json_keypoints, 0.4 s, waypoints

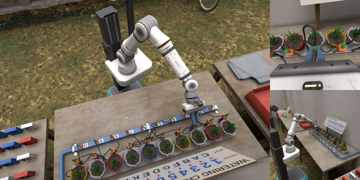R 746 41 159, 68 -22 -70, -32 -95 -1, 12. Base. Camera 802 -364 969, -45 26 -85, 56 83 -5
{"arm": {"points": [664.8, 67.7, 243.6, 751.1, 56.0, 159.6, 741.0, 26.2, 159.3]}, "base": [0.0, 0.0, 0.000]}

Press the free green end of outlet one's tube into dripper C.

{"arm": {"points": [668.6, 65.3, 226.7, 750.1, 49.5, 139.5, 743.8, 30.5, 139.3]}, "base": [0.7, 0.0, 0.000]}
